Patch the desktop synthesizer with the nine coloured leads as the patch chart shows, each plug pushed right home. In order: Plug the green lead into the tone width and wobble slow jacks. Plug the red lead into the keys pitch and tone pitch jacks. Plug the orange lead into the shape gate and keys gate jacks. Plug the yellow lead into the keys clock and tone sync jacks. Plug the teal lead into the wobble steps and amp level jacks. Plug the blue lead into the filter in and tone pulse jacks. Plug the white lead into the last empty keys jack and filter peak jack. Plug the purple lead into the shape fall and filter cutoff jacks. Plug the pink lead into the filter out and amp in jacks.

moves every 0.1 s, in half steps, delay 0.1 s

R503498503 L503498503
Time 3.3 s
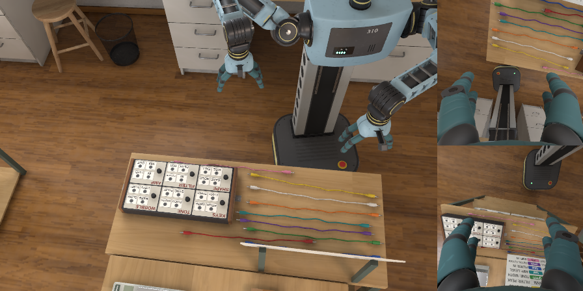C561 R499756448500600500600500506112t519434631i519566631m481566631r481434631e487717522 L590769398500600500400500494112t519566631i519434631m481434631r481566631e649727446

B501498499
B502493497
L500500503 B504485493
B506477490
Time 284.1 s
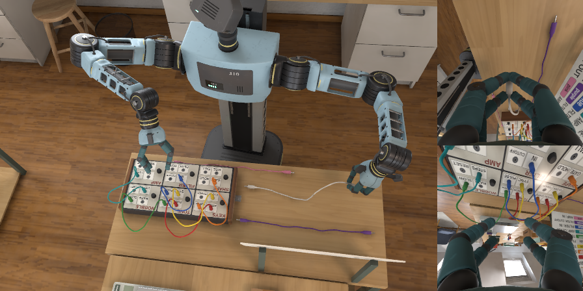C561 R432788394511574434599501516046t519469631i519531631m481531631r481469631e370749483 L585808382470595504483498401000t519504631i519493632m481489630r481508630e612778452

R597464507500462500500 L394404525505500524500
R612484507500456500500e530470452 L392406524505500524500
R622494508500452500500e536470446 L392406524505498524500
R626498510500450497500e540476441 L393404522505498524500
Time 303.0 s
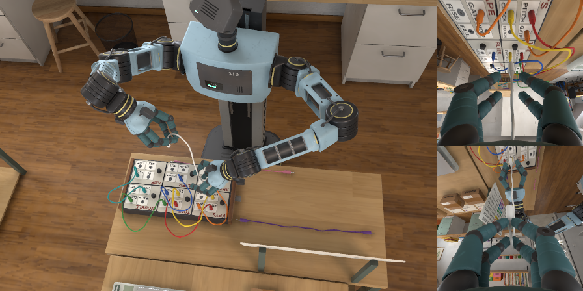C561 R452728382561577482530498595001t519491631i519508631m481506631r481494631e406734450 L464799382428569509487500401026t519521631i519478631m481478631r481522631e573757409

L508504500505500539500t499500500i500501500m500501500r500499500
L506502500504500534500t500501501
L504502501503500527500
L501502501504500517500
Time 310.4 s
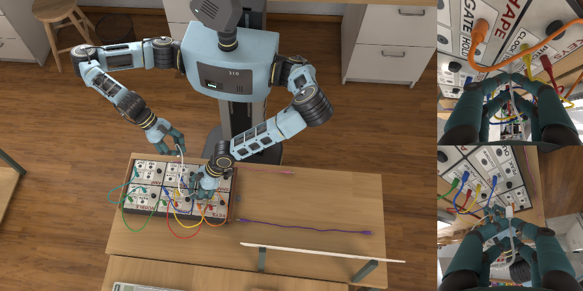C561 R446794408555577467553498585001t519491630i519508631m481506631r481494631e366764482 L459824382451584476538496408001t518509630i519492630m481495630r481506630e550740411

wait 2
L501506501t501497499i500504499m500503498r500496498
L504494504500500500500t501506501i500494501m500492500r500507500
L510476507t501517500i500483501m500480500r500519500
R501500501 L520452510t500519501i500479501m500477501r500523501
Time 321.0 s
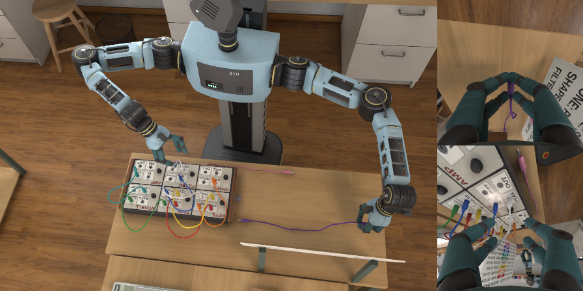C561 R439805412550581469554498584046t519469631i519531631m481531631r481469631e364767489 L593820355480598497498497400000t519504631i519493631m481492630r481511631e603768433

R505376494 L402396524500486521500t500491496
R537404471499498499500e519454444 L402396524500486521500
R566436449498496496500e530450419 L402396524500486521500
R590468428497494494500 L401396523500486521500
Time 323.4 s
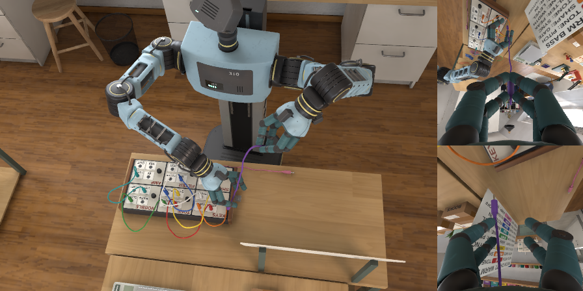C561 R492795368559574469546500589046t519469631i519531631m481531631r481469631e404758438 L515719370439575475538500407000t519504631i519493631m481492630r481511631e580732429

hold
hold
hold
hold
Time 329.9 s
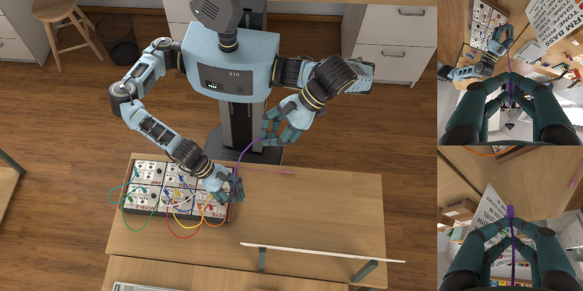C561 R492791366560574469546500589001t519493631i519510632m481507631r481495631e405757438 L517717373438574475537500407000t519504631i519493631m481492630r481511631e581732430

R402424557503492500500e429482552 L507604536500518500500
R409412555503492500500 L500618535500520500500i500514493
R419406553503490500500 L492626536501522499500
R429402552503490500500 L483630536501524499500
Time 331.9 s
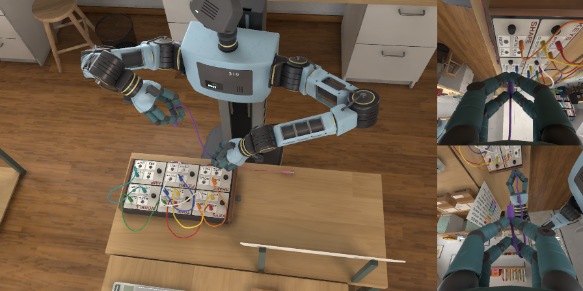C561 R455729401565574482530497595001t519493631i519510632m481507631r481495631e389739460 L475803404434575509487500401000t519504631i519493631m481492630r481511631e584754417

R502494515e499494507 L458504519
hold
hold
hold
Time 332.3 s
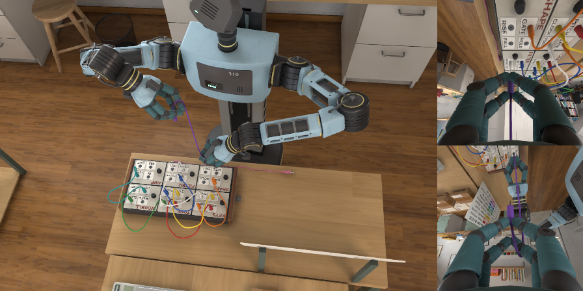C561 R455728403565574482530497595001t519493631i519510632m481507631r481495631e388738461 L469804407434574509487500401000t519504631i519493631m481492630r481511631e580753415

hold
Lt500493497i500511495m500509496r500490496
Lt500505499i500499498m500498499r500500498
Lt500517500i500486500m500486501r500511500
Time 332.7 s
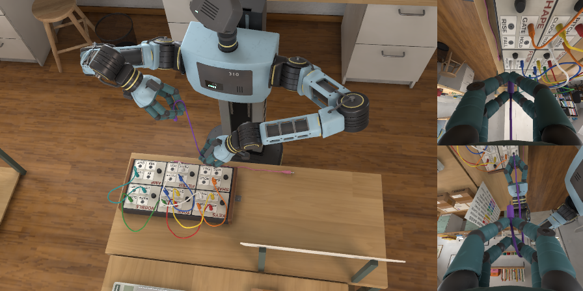C561 R455728403565574482530497595001t519493631i519510632m481507631r481495631e388738461 L469803407433574509487500401000t519504631i519493631m481492630r481511631e580753415

Lt500521500i500481500m500482501r500515501
Lm500482501r500516502
Lm500491500r500509501
Lr500503500
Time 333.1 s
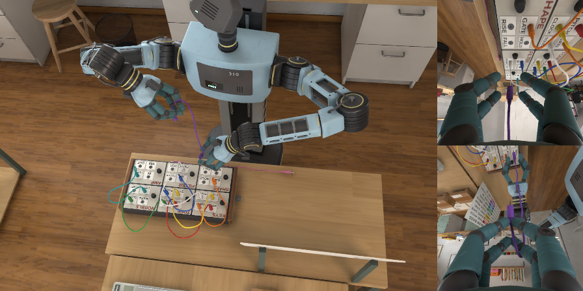C561 R455728403565574482530497595001t519493631i519510632m481507631r481495631e388738461 L469804406434574509487500401032t519525631i519476631m481475631r481525631e580753415

hold
L497494503
L493484502
L490474502
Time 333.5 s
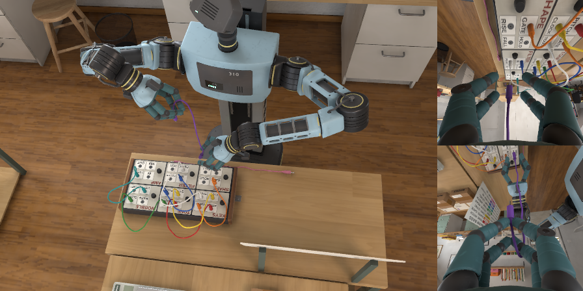C561 R455728403565574482530497595001t519493631i519510632m481507631r481495631e388738461 L468803406434574509487500401036t519526631i519474631m481474631r481526631e580753414

L489470501
L490476502
hold
hold
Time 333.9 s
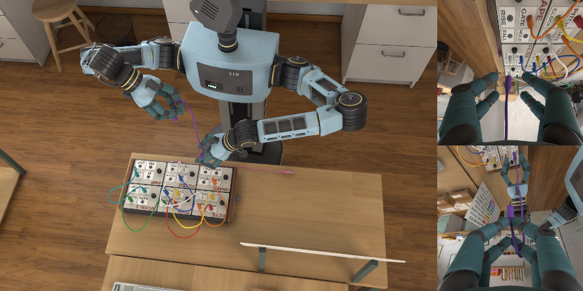C561 R455728403565574482530497595001t519493631i519510632m481507631r481495631e388738461 L467799406434574508487500401036t519526631i519474631m481474631r481526631e578751414

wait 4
L503500503
hold
hold
L501500501
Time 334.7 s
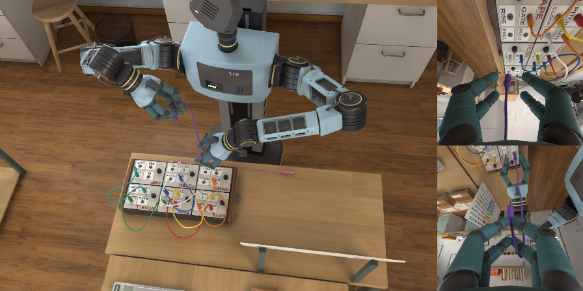C561 R455728403565574482530497595001t519493631i519510632m481507631r481495631e388738461 L467799406434574509487500401036t519526631i519474631m481474631r481526631e578751414

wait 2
L500494503502498510500t500495500i500505500m500505500r500495500
L499488507504498520500
L498482509506500532500t500495500i500505500m500505500r500495500
L496480510505500539500i500503499m500503499r500496499
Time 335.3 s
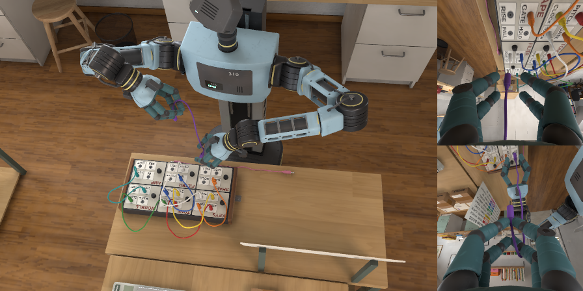C561 R455728403565574482530497595001t519493631i519510632m481507631r481495631e388738461 L466798406431571509488500401030t519523631i519477631m481476631r481523631e580752415

L498482509506500538500t500495499i500508498m500508498r500491498
L498484509504498531500t500498499i500503499m500503499r500497499
L497490506502498521500t500500501i500499501m500500501r500501501
L499494504501500511500t500502501i500497501r500504501
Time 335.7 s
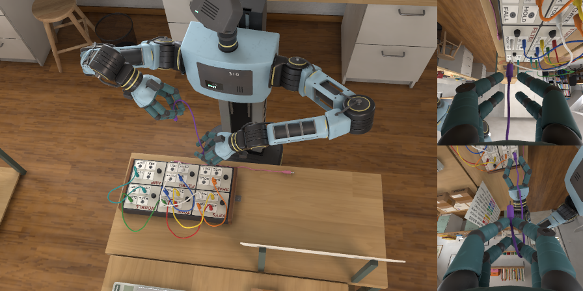C561 R455728403565574482530497595001t519493631i519510632m481507631r481495631e388738461 L466795408418556511488500401019t519518630i519483630m481482630r481516630e586759416

hold
hold
hold
hold
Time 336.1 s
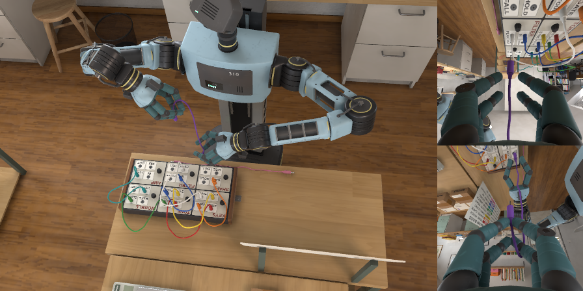C561 R455728403565574482530497595001t519493631i519510632m481507631r481495631e388738461 L465794408415552511488500401024t519520631i519480631m481480631r481520631e587761417

L499500504500500497500t500494500i500504500m500505500r500495500
L499500507500500494500
Lt500494500i500504500m500505500r500495500
Lt500494500i500504500m500505500r500495500
Lt500494500i500504500m500505500r500495500
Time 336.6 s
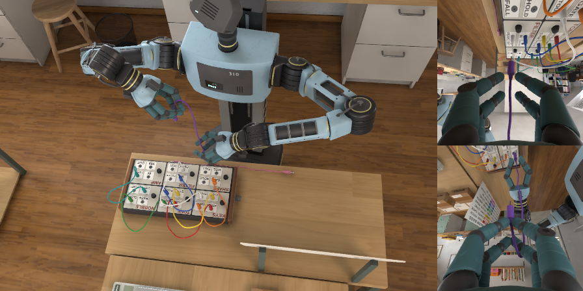C561 R455728403565574482530497595001t519493631i519510632m481507631r481495631e388738461 L465795408416553511488500401015t519514631i519484631m481484631r481516631e587760416

Lt500494500i500504500m500505500r500495500
Lt500494500i500504500m500505500r500495500
Lt500495500i500504500m500505500r500495500
Lt500499500i500499500m500505500r500495500
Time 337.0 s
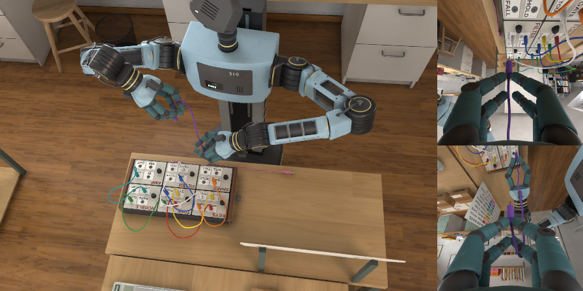C561 R455728403565574482530497595001t519493631i519510632m481507631r481495631e388738461 L465794409416554511488500401004t519508632i519487631m481490631r481510631e586760416

Lt500500499m500505500r500495500
Lt500494498i500507498m500505498r500496498
Lt500491496i500513495m500509495r500491495
Lt500489495i500516494m500513493r500488493
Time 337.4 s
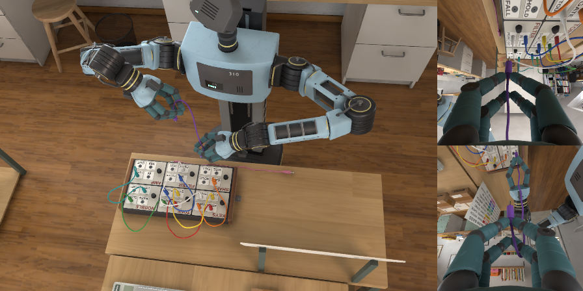C561 R455728403565574482530497595001t519493631i519510632m481507631r481495631e388738461 L465794409416554511488500401003t519506631i519487631m481494631r481507631e586760416

hold
R496512502500502500500 L499500501500498497500
R489534501500510500500 L496504499499496489500t500492496i500513495m500509495r500491496e487474496
R479566500500518500500 L491508498499492480500t500494498i500509497m500506497r500495498
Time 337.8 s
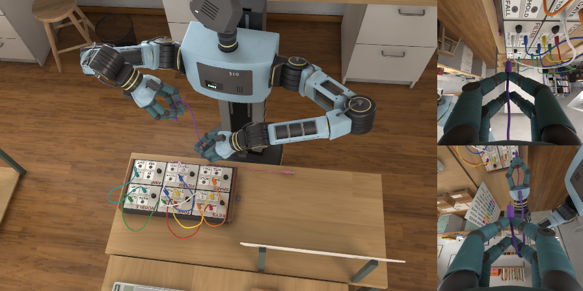C561 R455729403565574482530497595001t519493631i519510632m481507631r481495631e387739461 L465795408417554510488500401001t519505631i519488631m481494631r481506630e586759416

R466594499500526500500 L488510495499488472500t500495498i500508497m500504498r500496498
R457616499500530500500e433556550 L486514495500484465500
R453630498501534501500e434558561 L484518494500480462500
R455636496503536500500 L487528494500482462500
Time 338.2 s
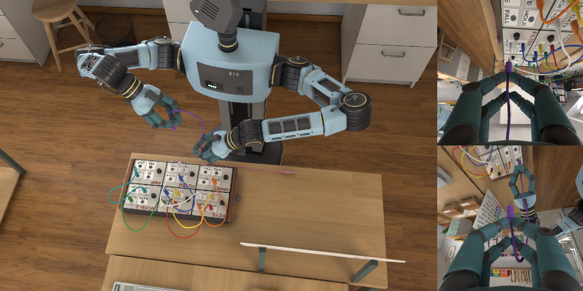C561 R450744402561574472544497590001t519493631i519510632m481507631r481495631e376748469 L463797407426567505495502400002t519505631i519487632m481494631r481506630e578749415

R455638496501536501500 L490542493499484469500
R457640496500538500500 L494560495498490479500
R457640496500538500500 L497580497499494489500
R459634498500536500500e470550557 L500584500
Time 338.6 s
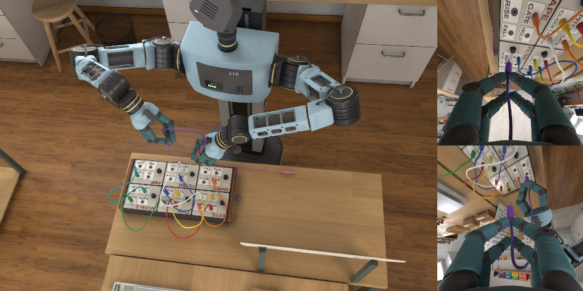C561 R443765401555574462560497580001t519493631i519510632m481507631r481495631e369755476 L462803406437577500503502400002t519505631i519487632m481494631r481506630e571744414

R460626496501534501500e477542549 L503574503500498497500
R466608499501528501500e485530540 L503554503
R473586500501524501500
R483558501501516501500 L503512503
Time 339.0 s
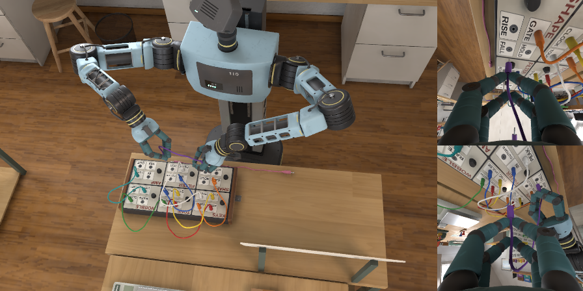C561 R435788399546574451576496565001t519493631i519510632m481507631r481495631e365764486 L462816406439579499504502400002t519505631i519487632m481494631r481506630e566745411

R492532500
hold
hold
hold
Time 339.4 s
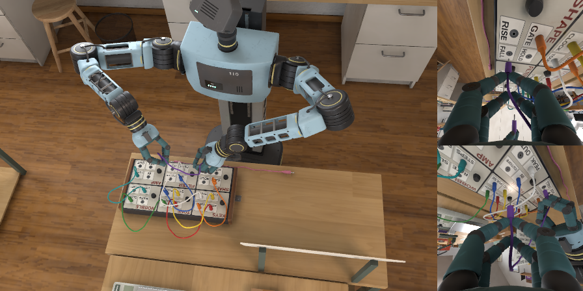C561 R433794399543574449579496561001t519493631i519510632m481507631r481495631e364765487 L462817406439579499504502400002t519505631i519487632m481494631r481506630e566745411

hold
hold
hold
R504498501
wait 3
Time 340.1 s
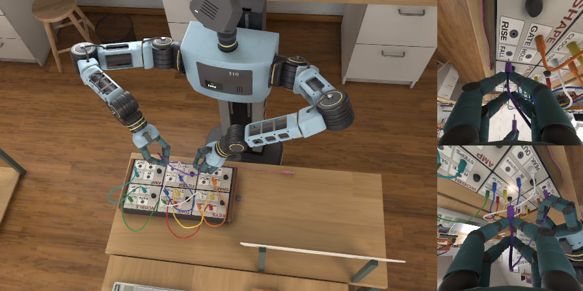C561 R433794399543575449579496561001t519493631i519510632m481507631r481495631e364765487 L462817406439579499504502400002t519505631i519487632m481494631r481506630e566745411

hold
L501500501500500497500
L501502501500500492500
L501504501499500489500
L500504503499500489500
L500504503499500489500
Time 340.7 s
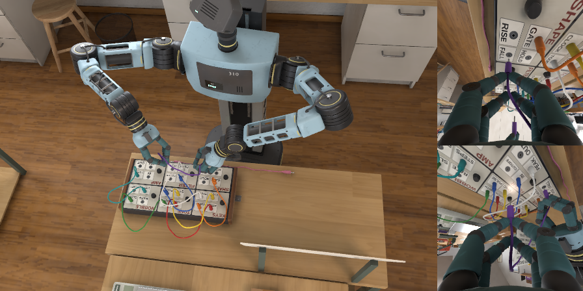C561 R433794399543575449579496561001t519493631i519510632m481507631r481495631e364765487 L462818406442581499504502400002t519505631i519487632m481494631r481506630e565745411

L500504503499500489500
L501508501
L501510501
L501510501
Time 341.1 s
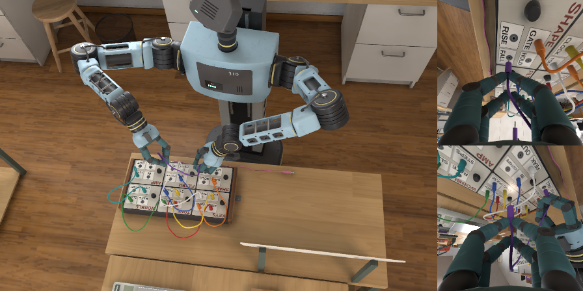C561 R433794399543575449579496561001t519493631i519510632m481507631r481495631e364765487 L462819406447585499504501400002t519505631i519487632m481494631r481506630e562743411

hold
L501502501
hold
Lm500505498r500495498
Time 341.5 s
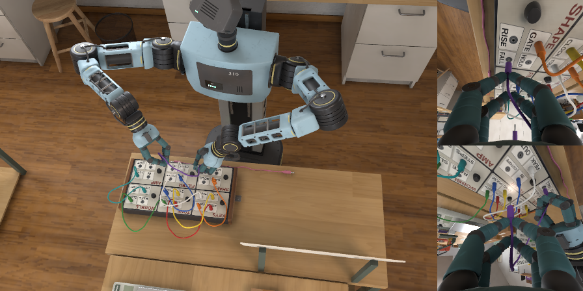C561 R433794399543575449579496561001t519493631i519510632m481507631r481495631e364765487 L462820406447585499504501400002t519505631i519487632m481494631r481506630e561744411

hold
L501504501t500494497i500510496m500507497r500494497
L501512501t500493497i500511496m500508496r500492497e493498499
L501518501t500492497i500513495m500509496r500491496
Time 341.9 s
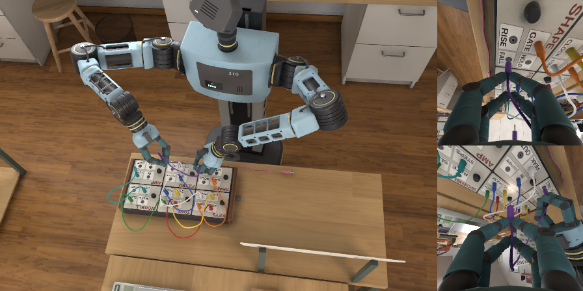C561 R433794399543575449579496561001t519493631i519510632m481507631r481495631e364765487 L462820406447585499504501400001t519505631i519487632m481494631r481506630e561744411

L501524501t500491496i500514494m500510495r500490495
L500526500i500515494m500512495r500489495
L501528501
L500528500t500494498i500511496m500507497r500494497
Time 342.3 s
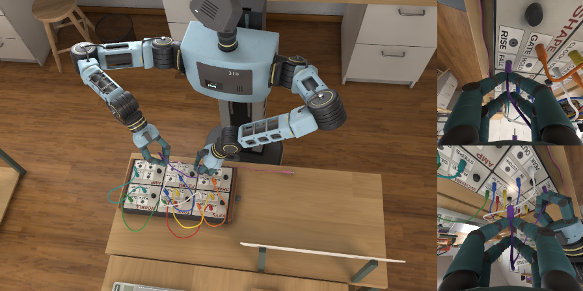C561 R433794399543575449579496561001t519493631i519510632m481507631r481495631e364765487 L462822406447585499504501400000t518504631i519487631m481494630r481506630e560743410

Li500510496
L499518501
hold
hold
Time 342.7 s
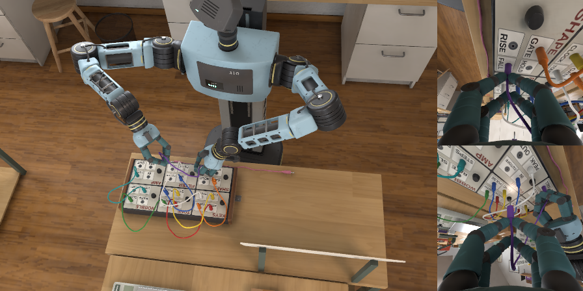C561 R434794399543575449579496561001t519493631i519510632m481507631r481495631e364765487 L462824406447585499504501400001t518504631i519487631m481495631r481507630e559744410

L500506503t501495498i500510497m500506497
L504492504t501502500i500504499m500499499r500500499
L513472504t501516501i500492500m500486500r500513501
R501500501 L524448503t501522500i500484500m500477500r500522501
R503514503499502499500 L538418502t500522500i500483501m500478501r500521501
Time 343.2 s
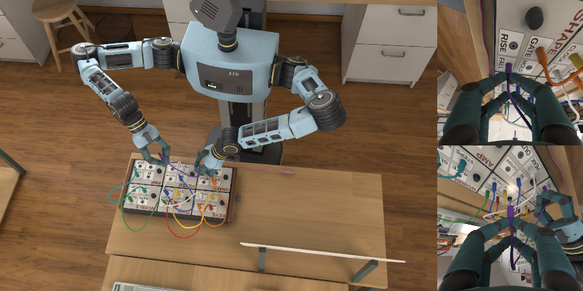C561 R433794399543575449579496561001t519493631i519510632m481507631r481495631e364765487 L463822406448585499505501400012t519513631i519485631m481488631r481512631e562743411

R501536501 L548396503i500488500
R500560500 L547380502t500506500
R500578500 L540370504i500498500
R499586501 L533370503501502499500m500499500
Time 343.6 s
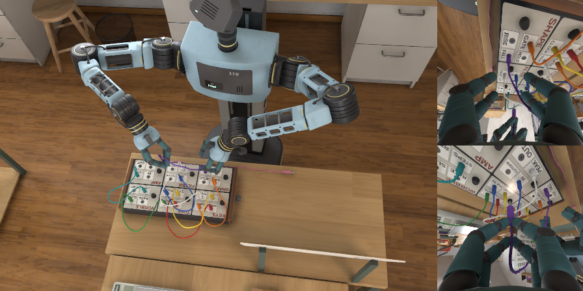C561 R433798399543574449579496561001t519493631i519510632m481507631r481495631e364767488 L469808406447585498505501400043t518530631i519470631m481471631r481529631e571742416

R500586503 L534378504501504496500e531480531
R500574503499500501500 L557406506501506490500
R503558503 L584436509502508483500
R503536503 L611468512502510477500
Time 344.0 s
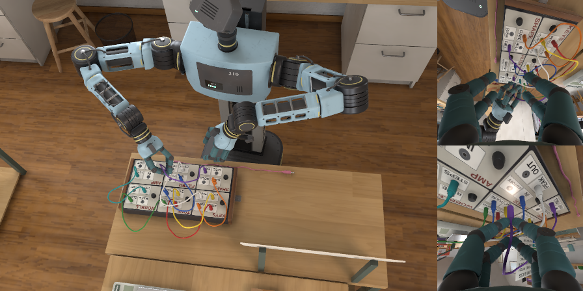C561 R433812398543574448579496561001t519493631i519510632m481507631r481495631e363771488 L475788406449586499504501400044t519530631i519470631m481470631r481530631e578739421

L628492511503512473500
L629516509503512473500
L624540510503512473500
L614564509502510474500
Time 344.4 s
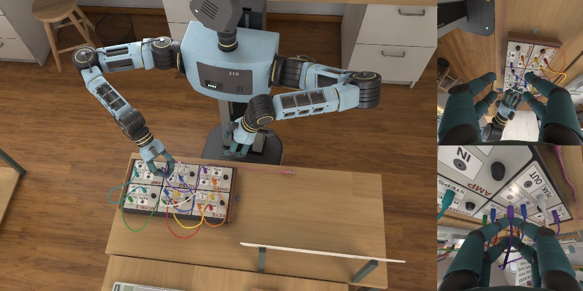C561 R433817398543574448579497561001t519493631i519510632m481507631r481495631e363772488 L497786408461592503497502400044t519530631i519470631m481470631r481530631e592746428

L607584508503510476500e552556529
L601598508503510476500e549560529
L598604508502510477500e545564530
L598606508502508477500e543568533
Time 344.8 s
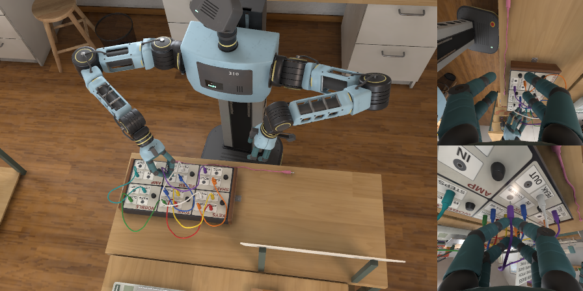C561 R433817398543574448579497561001t519493631i519510632m481507631r481495631e363772488 L512797408472596505493504400044t519530631i519470631m481470631r481530631e599753432

L595606508502508477500e541576535
L589604506502508480500
L581604503501506484500
L569600501499504489500
